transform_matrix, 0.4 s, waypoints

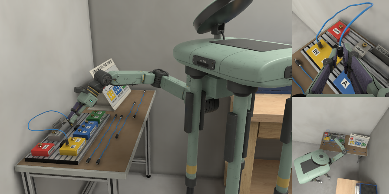R 489 566 948, -11 71 -70, 98 18 2, 13. Base. Camera -723 735 1462, 86 -40 -33, -43 -90 -2
matrix: -0.141 0.984 -0.112 0.489 0.683 0.179 0.708 0.566 0.717 0.023 -0.697 0.948; gripper: 0.013
base: 0.000 0.000 0.000

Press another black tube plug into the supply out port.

matrix: -0.062 0.990 -0.130 0.474 0.382 0.144 0.913 0.677 0.922 0.007 -0.387 0.929; gripper: 0.000
